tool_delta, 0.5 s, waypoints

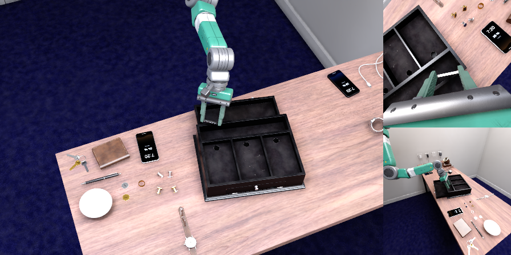R 53 1379 1032, -12 90 -42, -96 0 28, 51. Base. Camera 2254, -1 81 59, 100 1 0

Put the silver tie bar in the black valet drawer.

R501499500500500500490 B414486579
